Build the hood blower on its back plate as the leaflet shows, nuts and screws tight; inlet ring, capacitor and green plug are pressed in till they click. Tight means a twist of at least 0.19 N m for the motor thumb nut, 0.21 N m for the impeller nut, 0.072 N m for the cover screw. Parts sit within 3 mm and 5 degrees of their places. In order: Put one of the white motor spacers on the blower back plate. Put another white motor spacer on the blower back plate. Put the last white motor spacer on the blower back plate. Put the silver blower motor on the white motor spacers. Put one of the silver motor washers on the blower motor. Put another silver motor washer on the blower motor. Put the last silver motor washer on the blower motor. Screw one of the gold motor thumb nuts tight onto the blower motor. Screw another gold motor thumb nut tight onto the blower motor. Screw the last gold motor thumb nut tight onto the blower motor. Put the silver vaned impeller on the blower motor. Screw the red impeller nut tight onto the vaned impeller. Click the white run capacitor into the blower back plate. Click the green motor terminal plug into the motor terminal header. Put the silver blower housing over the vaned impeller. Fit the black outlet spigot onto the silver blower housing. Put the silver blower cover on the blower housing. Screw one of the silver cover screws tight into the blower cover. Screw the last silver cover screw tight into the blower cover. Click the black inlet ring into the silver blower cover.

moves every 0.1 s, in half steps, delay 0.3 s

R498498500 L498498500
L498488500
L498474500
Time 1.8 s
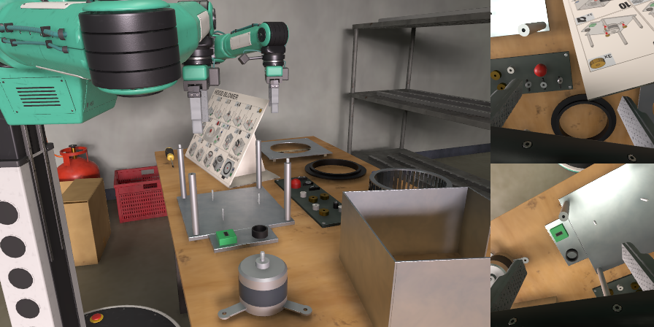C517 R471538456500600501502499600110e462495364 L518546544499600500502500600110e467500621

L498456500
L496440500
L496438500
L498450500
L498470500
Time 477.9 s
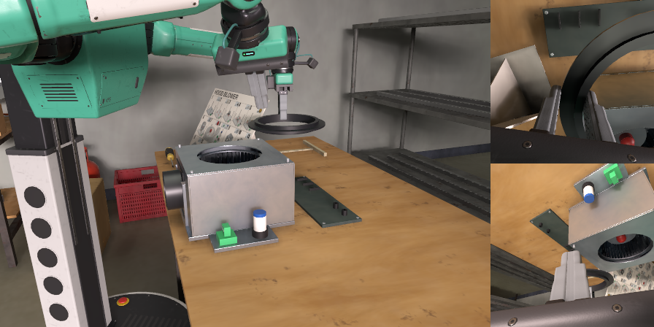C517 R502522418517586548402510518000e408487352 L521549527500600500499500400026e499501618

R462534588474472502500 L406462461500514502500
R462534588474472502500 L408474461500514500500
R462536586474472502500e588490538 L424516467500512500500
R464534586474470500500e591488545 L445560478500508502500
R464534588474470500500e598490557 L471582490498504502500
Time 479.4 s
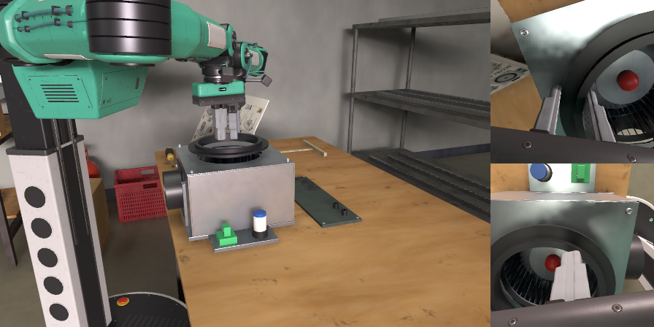C517 R480549470500600500410500456000e458488380 L488559511500600500481500402026e503510603

L500508500500500502500e498500500
L500510500e498500502
L502510500498500502500
L500506500
L498500500
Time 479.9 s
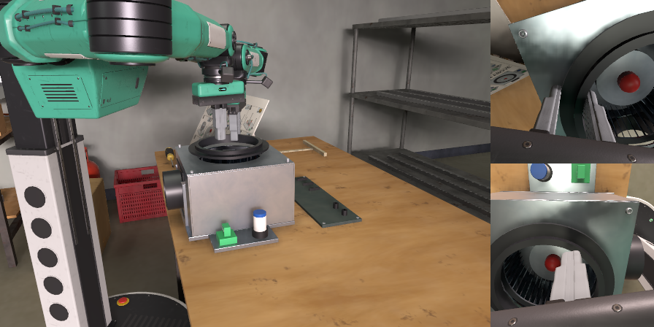C517 R480549470500600500410500456000e458488380 L489560512499600500481500402026e503510602

hold
R498498500
L498498500
L498502500
L496508500
L496510500
L498508500
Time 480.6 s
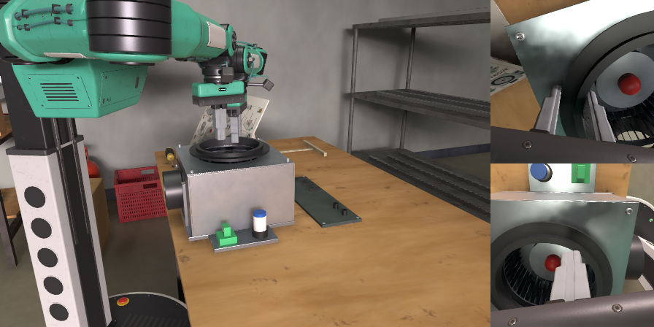C517 R480549470500600500410500456000e458487380 L489562511499600499481499402026e503511603

L498504500
hold
hold
hold
R498512500
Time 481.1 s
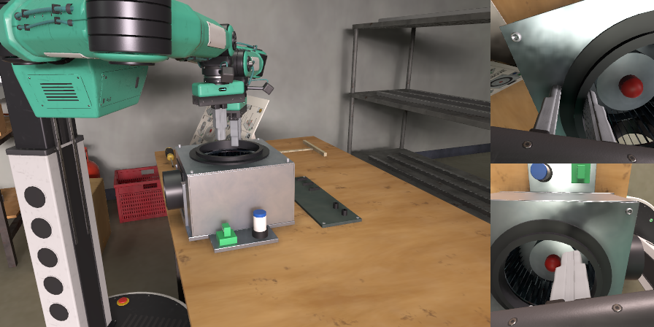C517 R480549470500600500410500456000e458487380 L489564511499600499481499402026e503512603

R500526500
R500536498
R500540498
R498536498
R498526500 L498500500
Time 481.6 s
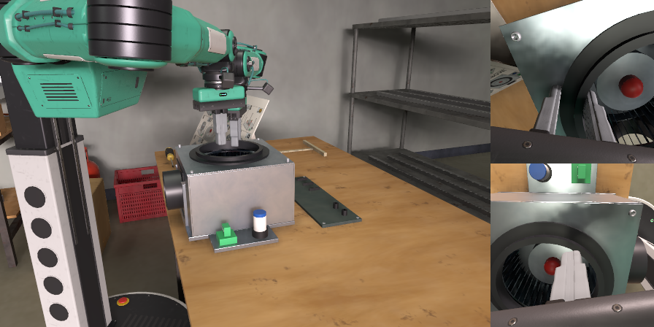C517 R481553470500600500410500456000e458489380 L489564511499600499481499402026e503512603

R498516502 L498502500
R498512502 L498506502
R498510502 L498512502
R498514502 L498516500
R498518500500500500500 L498518500
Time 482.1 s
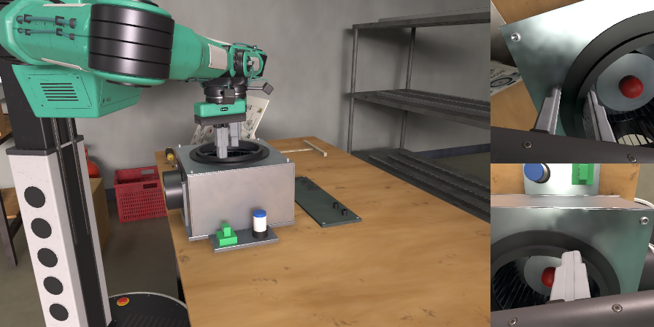C517 R481560469500600500410500456000e458494380 L489564511499600500481499402026e503512603

R500520500 L498522500
hold
hold
R500510500 L498514500
R500500500 L498508500
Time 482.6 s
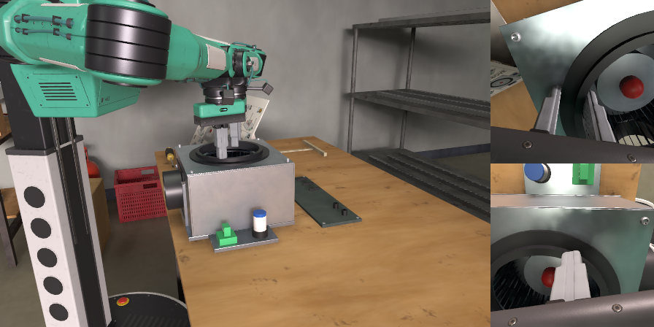C517 R481560469501600500410500456000e457494380 L489564511500600500481500402026e503512602

R498488500e502484500 L498502500
R498476502e502482500 L498496502
R498466502e502482502 L498492502
R496466502e500484500 L498488502
R496470502e500486500
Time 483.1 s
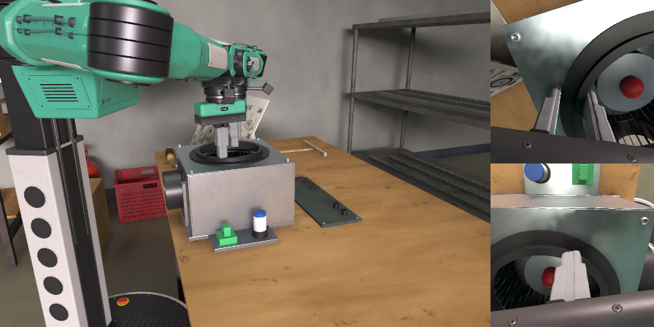C517 R481559469500600500410500456000e458493380 L489564511499600500481500402026e503512602

R498474502e500484498
R498484500e500494500
Re500500500
hold
hold
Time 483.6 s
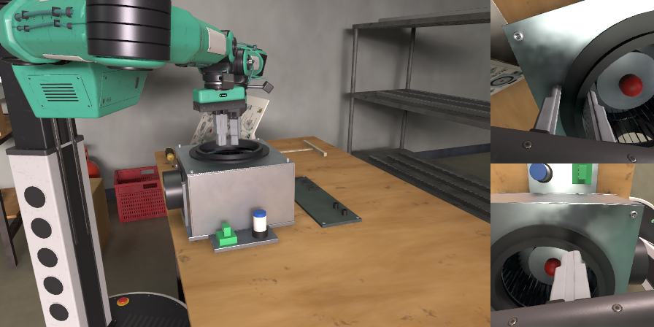C517 R481552469500600500410500456000e458489379 L489563511499600499481499402026e503512603

L498490500
L498480500
L498476500
L498478500
hold
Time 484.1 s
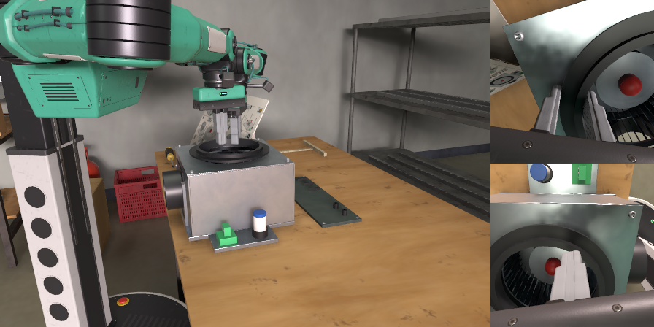C517 R481551469500600500410500456000e458489379 L489562511499600499481499402026e503511603

hold
L496498502
hold
L498498500
L500504500500500500500
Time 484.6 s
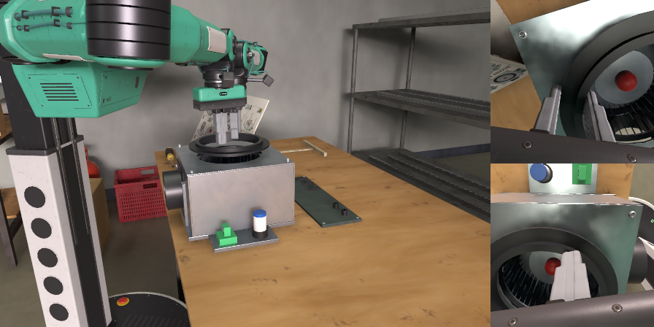C517 R481551469500600500410500456000e458489379 L489559511499600499481499402026e503509603

L498510500
L498512502500500500500
L498512502
L498506500500500500500
hold
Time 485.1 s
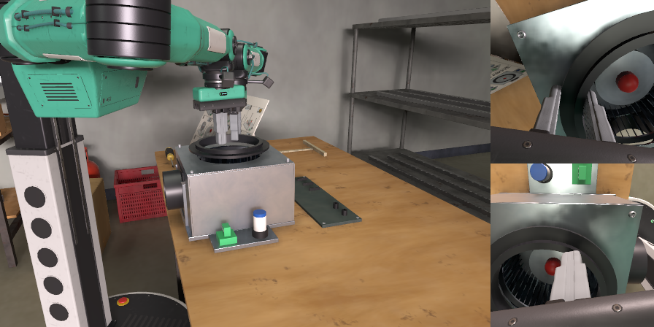C517 R481551469500600500410500456000e458489379 L489560511499600500481500402026e503510602

L498498500
hold
hold
hold
L498502502
L498506502
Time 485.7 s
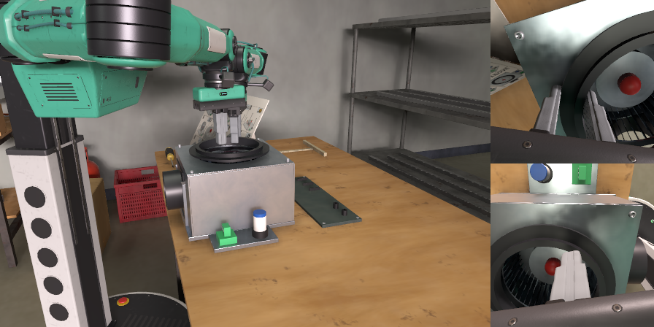C517 R481551469500600500410500456000e458489379 L489562511499600500481500402026e503511602

L498510500
L500510500
hold
hold
hold
hold
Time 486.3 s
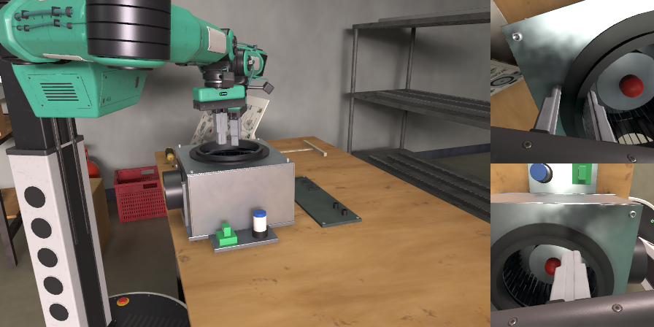C517 R481551469500600500410500456000e458489379 L489564511499600500481500402026e503512602

R500508502
R500520502
R498530502
R498532502
R500526502
R498518502 L498500502
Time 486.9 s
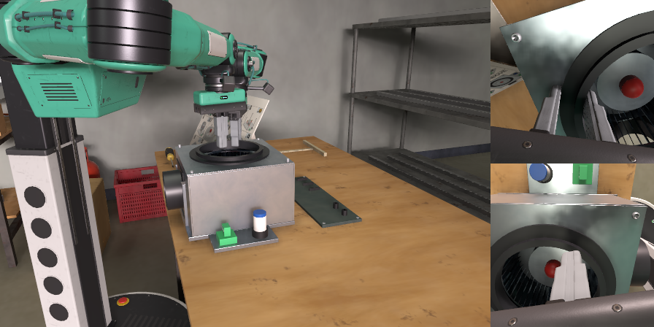C517 R481554469500600500410500456000e458490380 L489564511499600500481500402026e503512603

R498514502 L498504502
R498512500 L498508502
R498512500 L498512502
R498516500 L498516502
R500520500 L500520502
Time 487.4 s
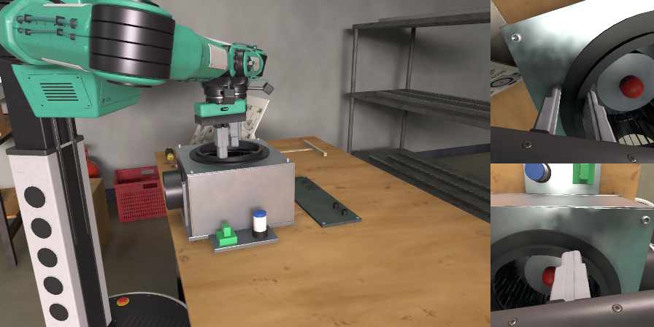C517 R481560469500600500410500456000e458494380 L489564511499600500481500402026e503512603

R500522500 L500524502
R500524500
hold
hold
R500514500 L500516502
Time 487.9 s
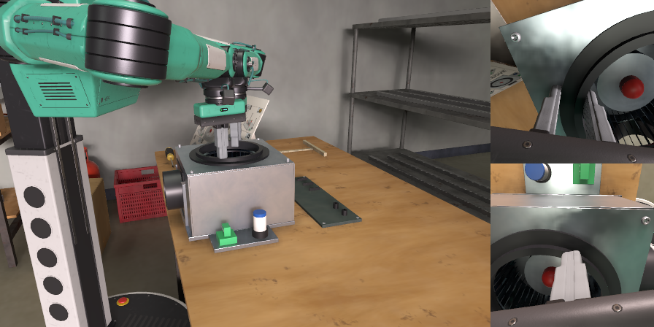C517 R481560469501600500410501456000e458494380 L489564511499600500481500402026e503512602

R500502500e502492500 L500508502
R500490502e502490500 L498502502
R498478502e502488502 L498496502
R496468502e500480498 L498492502
R496466502 L498488502
R496468502
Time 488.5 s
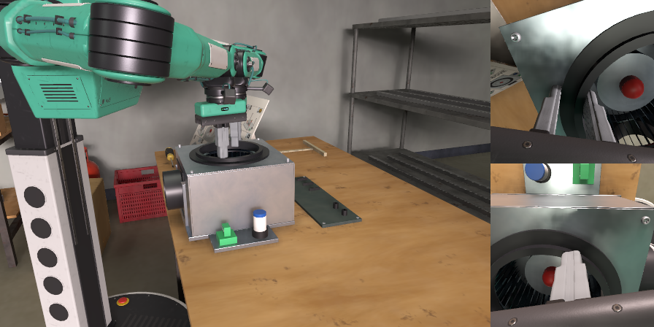C517 R481559469500600500410500456000e458493380 L489564511499600500481500402026e503513602

R498474502
R498486502
R498494502
hold
hold
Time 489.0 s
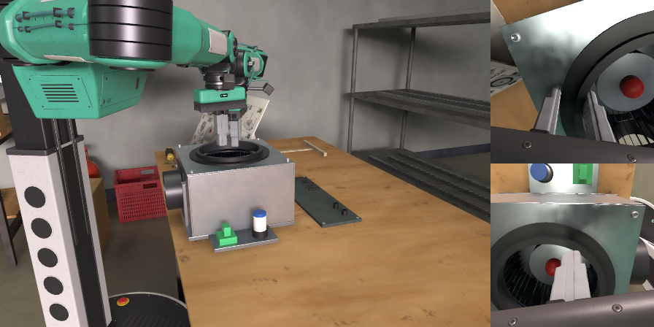C517 R481552469500600500410500456000e458489380 L489564511499600501481500402026e503513602

L498488502500498500514
hold
hold
L498498502500500500500
hold
hold
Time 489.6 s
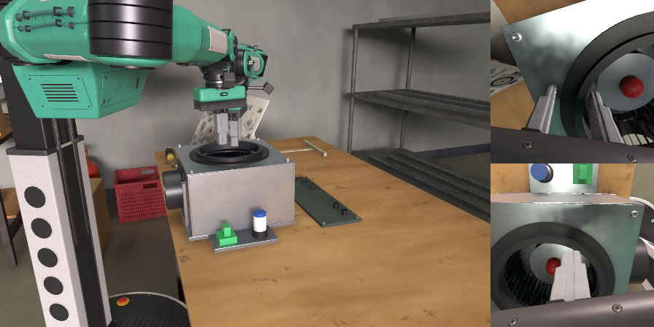C517 R481552469500600500410500456000e458488380 L489563511499600501481500402040e503512602

hold
L498498500
hold
R498496500500500500540 L498496500
R496488496 L498486500
R491476487 L498472504
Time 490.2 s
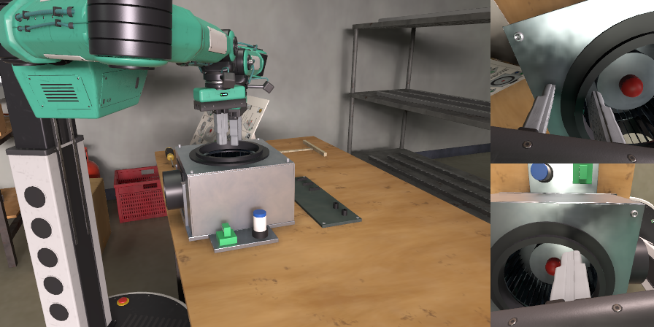C517 R481552470500600500410500456000e458489380 L489563511499600501481500402040e503512602

R480470467 L497456516
R470468446 L494446532
R463466429 L494446554
R458462419 L493450576
R456460417 L494452588
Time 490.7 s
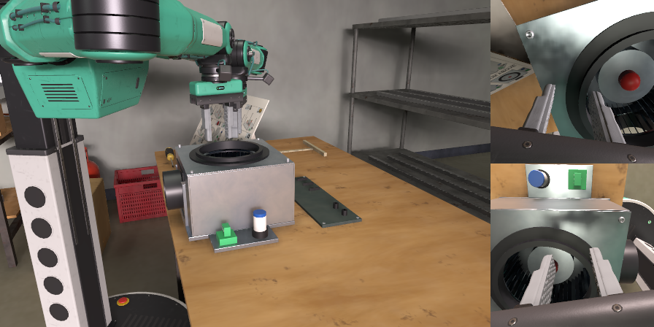C517 R479547464500600500410500456040e455487376 L489556513499600501481500402040e503509603

R456460419e398482445 L494452588e462460588
R461462423e401484453 L494452588
R465468431e410492464 L494452586
R472476448e430494475 L495456578
R481482463e451496485 L495462568
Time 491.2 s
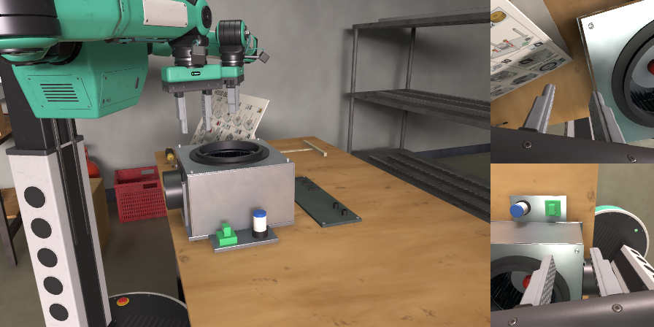C517 R468537443501600500410500456040e430483360 L488543533499600500481500402040e497500622

R491490481e478502492 L496470554
R496496494e494500498 L497478538500500500500
Re502498500 L497490520
hold
hold
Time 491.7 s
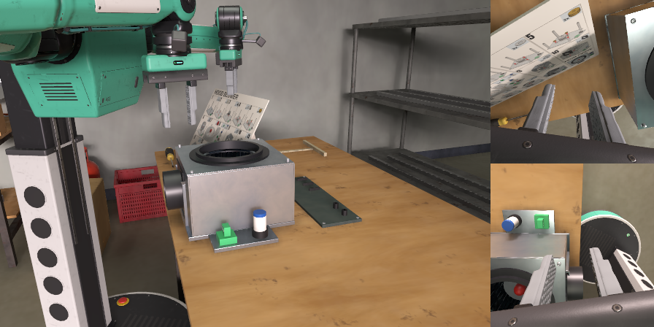C517 R463533432500600500410500456040e413481354 L487533551499600500481500402040e484493641

hold
hold
hold
hold
hold
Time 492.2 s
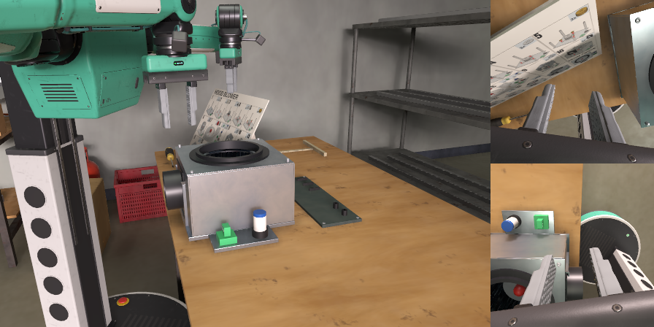C517 R463533432500600499410500456040e413481354 L487533552499600500481500402040e481492644

hold
hold
hold
hold
hold
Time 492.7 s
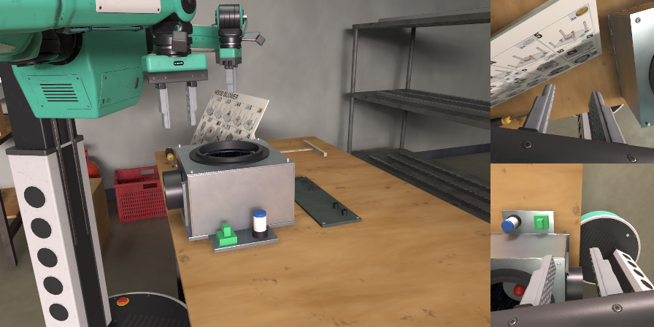C517 R463533432500600499410500456040e413481354 L487533552499600500481500402040e481492644

done
